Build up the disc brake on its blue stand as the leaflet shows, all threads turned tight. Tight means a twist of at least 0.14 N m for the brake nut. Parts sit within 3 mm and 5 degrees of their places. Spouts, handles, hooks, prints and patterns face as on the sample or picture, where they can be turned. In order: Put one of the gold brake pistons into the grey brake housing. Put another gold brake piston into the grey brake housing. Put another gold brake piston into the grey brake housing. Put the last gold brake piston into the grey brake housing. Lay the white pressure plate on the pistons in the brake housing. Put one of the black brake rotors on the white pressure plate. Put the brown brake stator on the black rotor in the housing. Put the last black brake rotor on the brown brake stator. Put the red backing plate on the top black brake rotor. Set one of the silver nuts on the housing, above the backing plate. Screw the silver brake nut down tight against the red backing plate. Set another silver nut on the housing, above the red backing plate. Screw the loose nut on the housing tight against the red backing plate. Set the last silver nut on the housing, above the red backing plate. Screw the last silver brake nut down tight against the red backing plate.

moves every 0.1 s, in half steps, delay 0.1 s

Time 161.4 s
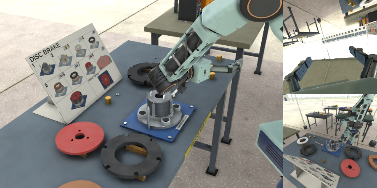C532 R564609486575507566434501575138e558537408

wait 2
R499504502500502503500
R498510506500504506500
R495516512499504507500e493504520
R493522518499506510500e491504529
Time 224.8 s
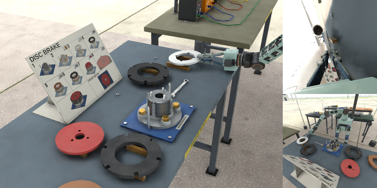C532 R574673614411513543511599494010e660603525

hold
hold
hold
hold
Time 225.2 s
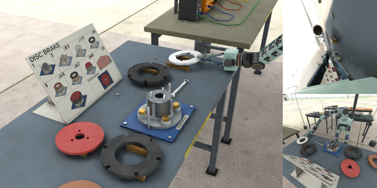C532 R574673614411513543512599494010e660603525

R502496499501500502500
R502486499502500506500
R500472500504500509500
R500458500507500512500
R500454500509500516500
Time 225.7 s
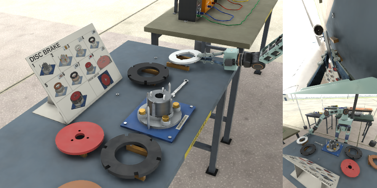C532 R574671614411511543509599495010e661603525

R500462500507500517500
R500472500505500513500
R499484498
hold
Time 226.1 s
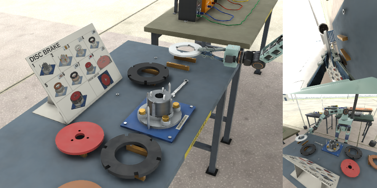C532 R574663614410501544501600499010e662602525

hold
R500498500502500504500
hold
R500496496
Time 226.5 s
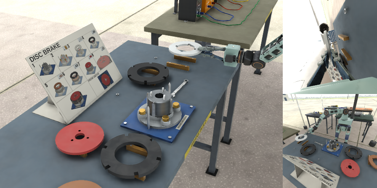C532 R574663614410500544500600500010e662602525

R495486483
R490476467
R483462449
R477454431502498504500
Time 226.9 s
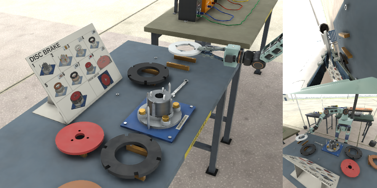C532 R573661610410500544500600500010e663597525

R472444419e518426492
R469442413e517428488
R468442409e512432486
R467448407504496505500
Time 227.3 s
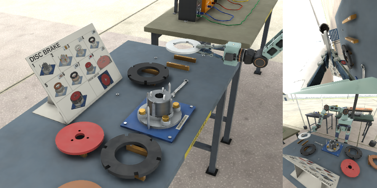C532 R568650594411500545500600499010e667580523

R466456404
R465468402
R462480396
R462490396
